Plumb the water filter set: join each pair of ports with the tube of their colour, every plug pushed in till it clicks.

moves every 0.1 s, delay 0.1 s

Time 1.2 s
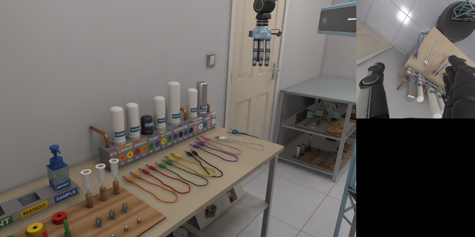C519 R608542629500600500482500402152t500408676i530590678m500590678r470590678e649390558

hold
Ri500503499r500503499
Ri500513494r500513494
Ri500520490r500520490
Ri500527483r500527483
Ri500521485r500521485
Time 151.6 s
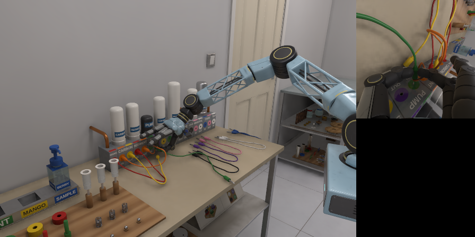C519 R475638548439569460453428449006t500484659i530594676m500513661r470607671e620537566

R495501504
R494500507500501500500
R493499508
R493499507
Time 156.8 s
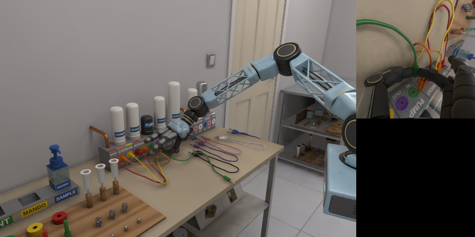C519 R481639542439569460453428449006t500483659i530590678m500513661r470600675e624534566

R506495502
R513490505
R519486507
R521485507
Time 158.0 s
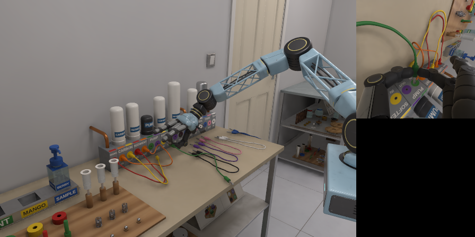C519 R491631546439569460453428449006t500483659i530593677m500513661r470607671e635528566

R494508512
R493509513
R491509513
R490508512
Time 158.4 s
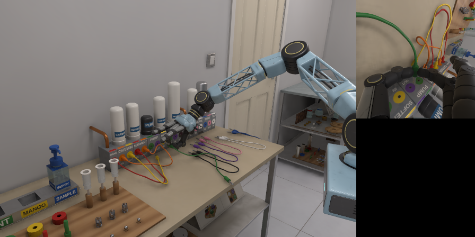C519 R489634551439569460453428449006t500483659i530593677m500513661r470607671e633532567

R488507508
R486505502
R485503494
R487501489
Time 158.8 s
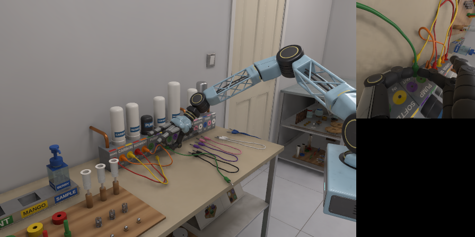C519 R483637553439568460453428449006t500483659i530593677m500513661r470607671e628536568

R488501487
R489501488
R491500490
R493500493
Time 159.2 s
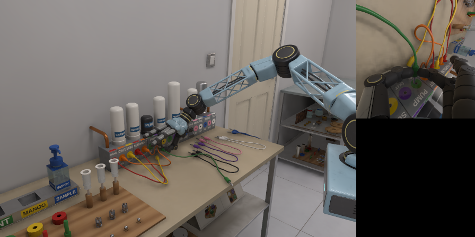C519 R478637548439569460453428449006t500483659i530593677m500513661r470607671e623536566

hold
R499500499
hold
hold
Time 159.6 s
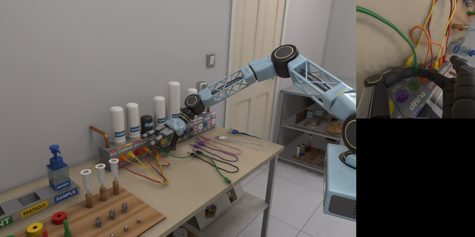C519 R477637547439569460453428449006t500483659i530593677m500513661r470607671e621536566

hold
R497501502498497498500
R494500505497494496500
R493501506497493496500t500514491i500501500m500477486r500501499
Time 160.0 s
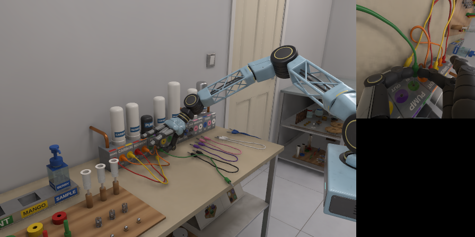C519 R476637548441569457453428449006t500483659i530593677m500513661r470607671e621537566

R494500504497494497500t500517490m500474483
R495501503
R495501502t500513492i500498501m500479487r500502499
R496502501i500499500
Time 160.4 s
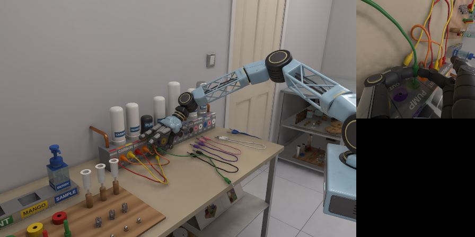C519 R474638549447569451454428448006t500483659i530594677m500513661r470604673e615541566

R496501502r500504497
R495501504
R494500506t500514491i500501500m500477486
R494500506t500517490m500474483
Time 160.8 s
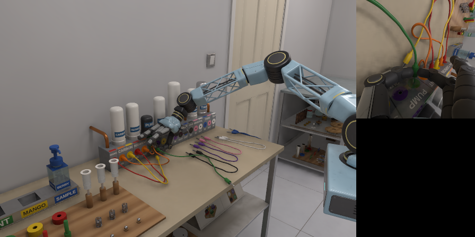C519 R472638551447569451454428448006t500483659i530593677m500513661r470603674e614543566

R494500504501501501500t500519487i500501500m500471479
R495499504502502501500t500521486m500468476
R495499505t500523484m500465473
R496499504t500525482m500462469
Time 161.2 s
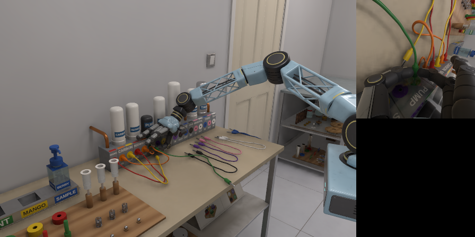C519 R471638552446570453454428448006t500483659i530595676m500513661r470602674e613543566

hold
hold
R499500500
R499501499500500500500m500463469
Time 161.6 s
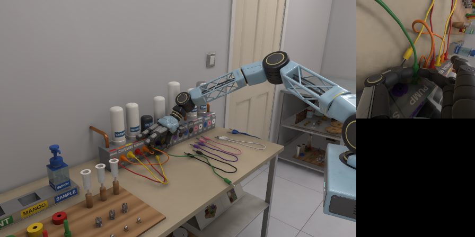C519 R470638553446570453454428448006t500483659i530595676m500513661r470602674e612543565

Rt500519487i500508496m500471478r500509494
Rt500506495i500517491m500490492r500516489
Rt500496499i500521488m500504499r500523483
Rt500495499i500516489m500507499r500518486
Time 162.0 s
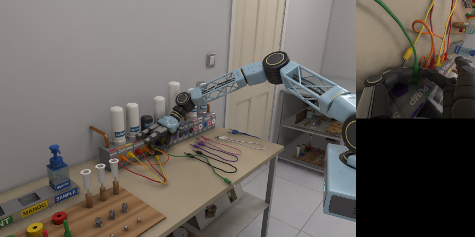C519 R470638553446570453454428448007t500483658i530607670m500513660r470611668e612543565

Rt500495500i500512491m500507500r500509492
Ri500509492m500506500r500504496
Rt500499500
R501500499
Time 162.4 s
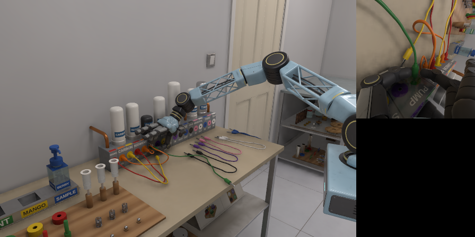C519 R470638552446570453454428448019t500478658i530622659m500521660r470624658e612543565

R504500494501502501500
R507501490501503502500t500503500i500501499
R507500490501503502500t500506500m500496500
R505501493501503501500t500501500
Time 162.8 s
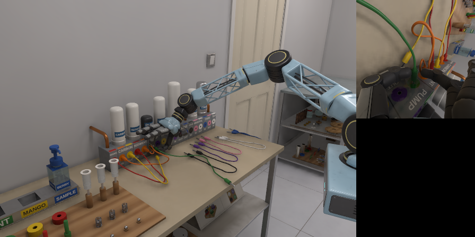C519 R472638550443569455453428448019t500479658i530624657m500522660r470624657e614541566

Rt500499500m500496501
Rm500496501
Rm500496500
Rm500495500
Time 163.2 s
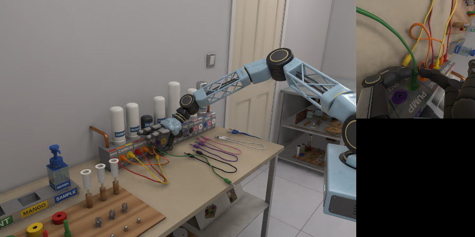C519 R473639549442569457453428449014t500479658i530624657m500516660r470624657e616539566

R500500500m500495500
Rm500495500
R499500501t500501500m500499500
R498500502t500509496i500497503m500489493r500496503
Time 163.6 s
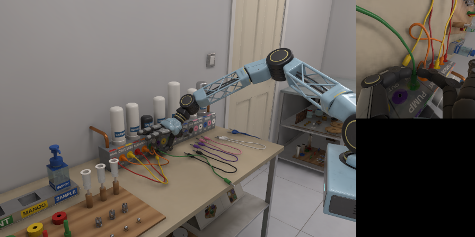C519 R473639549442569457453428449010t500479658i530624657m500512660r470624657e616540566

R495500504t500516492i500494505m500479486r500493506
R492500508t500521488i500493506m500471479r500492506
R489500511t500522486i500492506m500469476r500492506
R488500513t500523485i500492506m500466473r500492506
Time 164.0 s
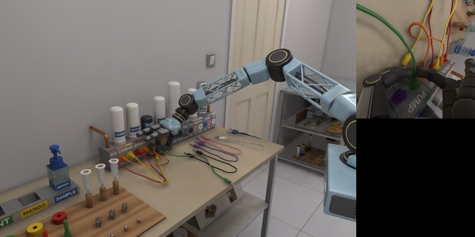C519 R472639549442569456453428449005t500482657i530618662m500511659r470617663e615540565

R490500511i500492506r500492505
R493499508t500522486i500492505m500466474r500492505
R495499506i500492505r500492505
R497499504i500492505r500492504
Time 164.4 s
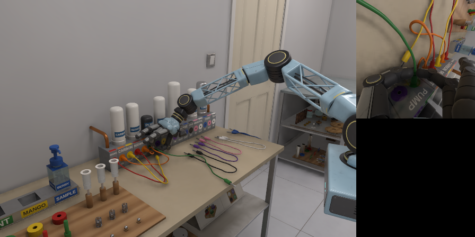C519 R470639551442569457453428449004t500483656i530608669m500511659r470607669e613542565

Ri500492505m500466473r500492504
R497500504t500523486i500491504r500493504
hold
R497500504500500500500i500495502r500496503
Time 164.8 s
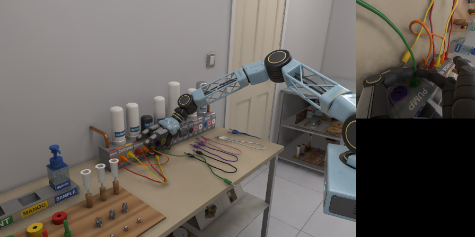C519 R470639551442569457453428449004t500483656i530598675m500511659r470598674e614541565

hold
R499499502
R500499500t500522486m500466473r500499500
Rt500515491i500508497m500476482r500507496
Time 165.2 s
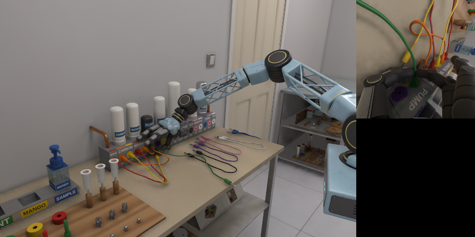C519 R471639551442569457453428449002t500484656i530595676m500510659r470595677e614541566

R499499501t500501498i500517491m500496495r500517491
Rt500491501i500523485m500512500r500521487
Rt500490502i500520486m500514501r500516489
Rt500490503i500514489m500515503r500511491
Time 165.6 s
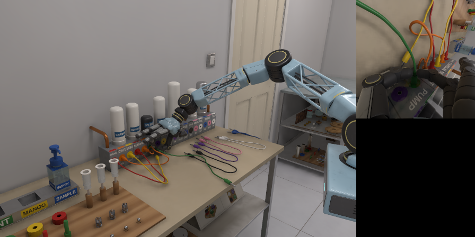C519 R470639551442569457453428449011t500480656i530614665m500515658r470613666e614541566

R500498500t500494501m500511502r500510492
R503488499t500498500m500507501
R507474499501500499500t500501500
R516458497504500496500m500501500e517466493
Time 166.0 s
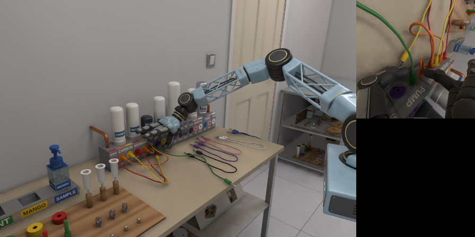C519 R471635551442569457453428449031t500473658i530624657m500528660r470625657e615540565

R524452493508500493500m500498500e522459490
R531470495515499487500m500495500e512452482
R533493497520499481500e494450473
R536504505521499478500e487453469
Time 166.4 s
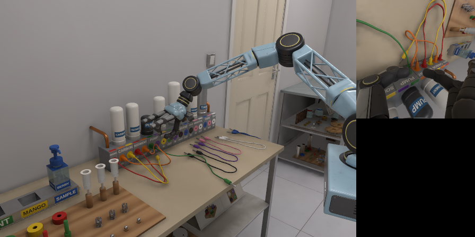C519 R482621549452582469444444438028t500474658i530624657m500526660r470625657e622523561

R544502521520499479500e490458469
R550497536518500480500e496462472
R552493541516500482500
R550495540514499483500
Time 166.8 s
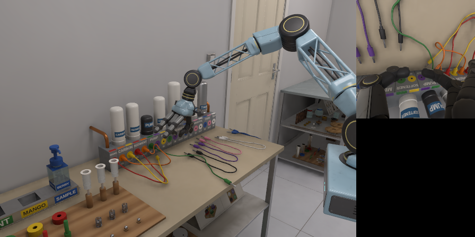C519 R501622560478597494434480428026t500475658i530624657m500524660r470625657e619505549

R547504538512499485500e495480481
R538514533510500488500e493490488
R527520523507500492500
R517518514
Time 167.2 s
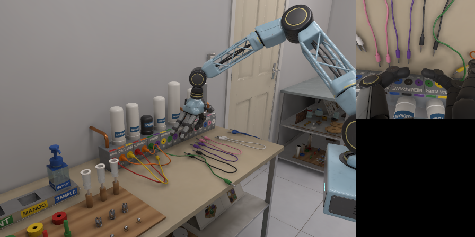C519 R520624575495599509433504426026t500475658i530624657m500524660r470625657e619497542

R508510506502500498500
R502503501501500499500
hold
hold
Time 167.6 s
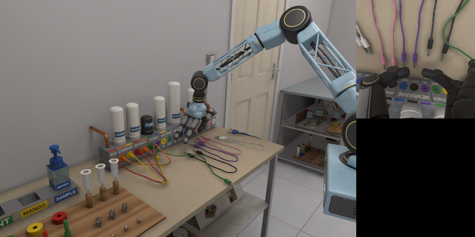C519 R523628577498599511434507426026t500475658i530624657m500524660r470625657e618497542

R498507503504498504500
R497515505507496507500
R498526504506496507500
R498533502503498505500
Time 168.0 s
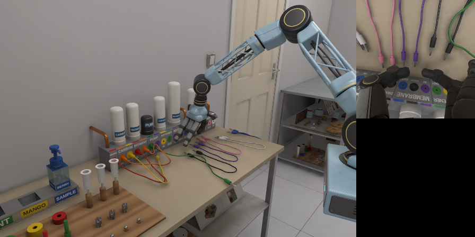C519 R522632579492598517436508424026t500475658i530624657m500524660r470625657e618497541

R499533500501499502500
R500528500
R501519499
R500511500
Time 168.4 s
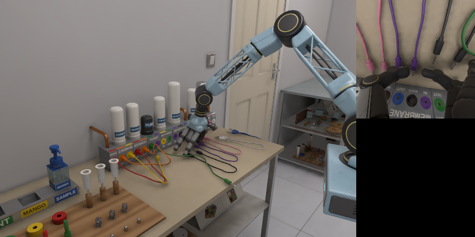C519 R521645579489598518436507423026t500475658i530624657m500524660r470625657e614501544

hold
R500501499
R497502496
R493503492500500501500m500498500e497503502
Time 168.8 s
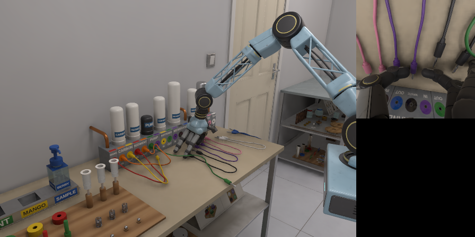C519 R521647579489598518436507423026t500475658i530625657m500524660r470625657e613502544

R492506491495500504500t500503500m500495500e508510511
R493508492491500507500t500504500m500495500e518515519
R496506496493500506500t500504500m500495500
Rt500504500m500495500
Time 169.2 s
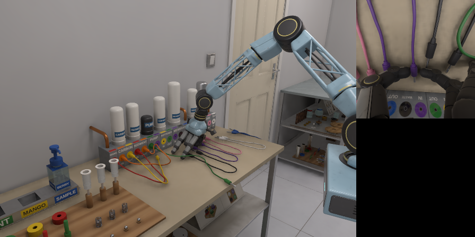C519 R518649575482598510436496423019t500477658i530625657m500519660r470625657e616506548

Rt500503500m500495500
Rt500503500m500495500
Rt500499500m500499499
Rt500508495i500496503m500485491r500497502
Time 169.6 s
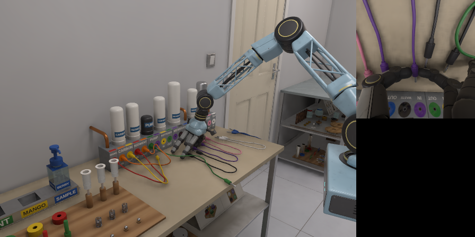C519 R518649575481598509436495423012t500480658i530625657m500515661r470625657e617507550

Rt500517490i500494505m500472481r500494505
Rt500523485i500492506m500465472r500493506
Ri500492506m500466473r500492506
Rt500522487i500492506r500492506
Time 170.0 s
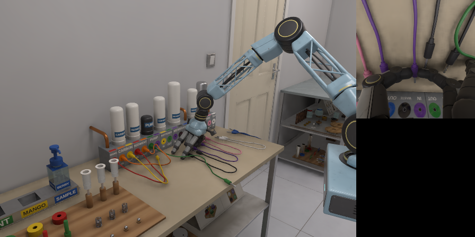C519 R518650575481598509436495423007t500482656i530619661m500513659r470619662e617507550

Ri500492506r500492506
Ri500492505m500465473r500492505
Rt500522486i500492505r500492505
Ri500492505r500492505
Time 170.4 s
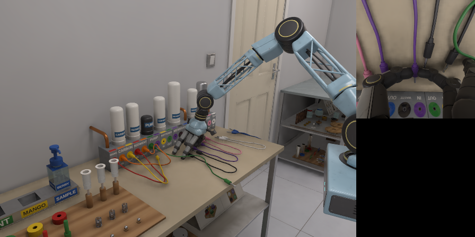C519 R518649575481598509436494423007t500483656i530615664m500513659r470608669e618507550

R500498501i500492505m500464472r500492505
R501482501
R503461501
R506439500i500494504
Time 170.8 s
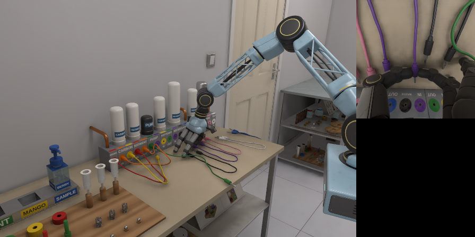C519 R518645575481598509436494423007t500483656i530609668m500513660r470600675e619506549

R511428501500501500500t500520488i500495503m500467475e532465480
R522426502500502500500t500522486i500495503m500464472e539464478
R532429504i500495503e543464475
R533428504500502500500i500495503e542466472
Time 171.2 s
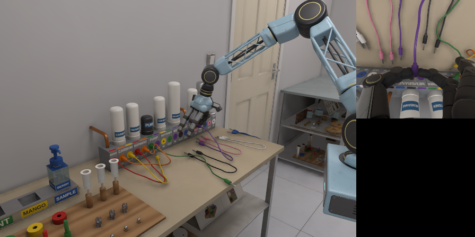C519 R525615576481598510435495424007t500483656i530603671m500513660r470599675e631491541

R529427503499502500500i500495503
R526425503499502499500i500495503
R524424503500502500500
R521424503e525475466
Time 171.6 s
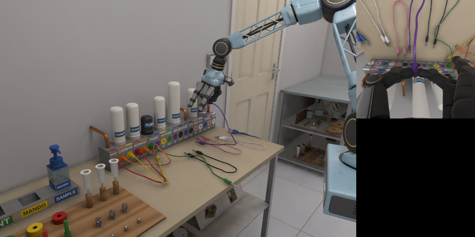C519 R537585577481597511433495426007t500483656i530597675m500513660r470599675e648477527

R519423502501502501500e522479467
R516423503502502502500e518480466
R514422501503502503500e515481464
R514423500503502503500
